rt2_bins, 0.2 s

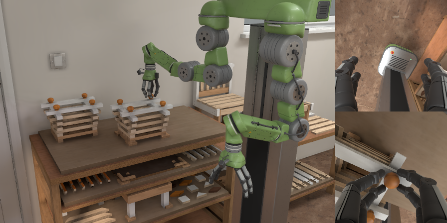R 177 -619 229, 0 0 -100, -88 -48 0, 22, tips 18 -19 147, 18 19 147, -18 19 147, -18 -19 147. L 264 190 89, 0 0 -100, 34 -94 0, 126, tips 18 74 147, 18 -74 147, -18 -74 147, -18 74 147. Base. Camera 1039 1027 770, -48 -81 -33, -86 51 1

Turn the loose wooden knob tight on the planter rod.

0 128 128 128 128 128 131 209 128 128 128 128 128 128 128 128 128 128 128 128 128 128 128 128 128 128 0 128 128 128 128 128 128 128 128 128 128 128 128 128 128 128
